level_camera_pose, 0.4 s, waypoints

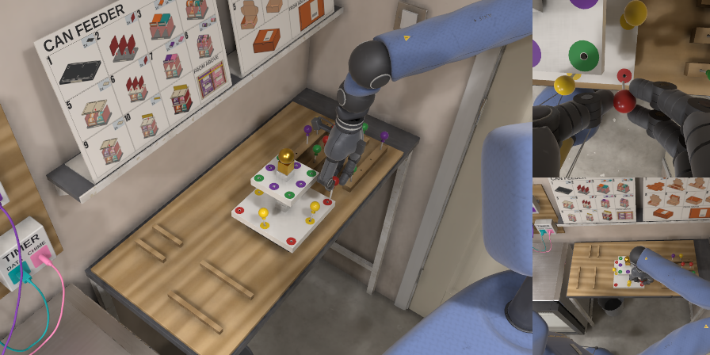R 171 921 909, -7 100 4, 61 1 79, 13, tips 0 -18 176, 15 17 178, -15 18 177. Base. Camera 1091, 1 71 70, 100 -1 0
R543730477493600504561501579013t500500500i500500500m500500500 B500500500

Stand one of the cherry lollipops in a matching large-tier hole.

R542731478492600505561501579000t500512495i500490496m500491497
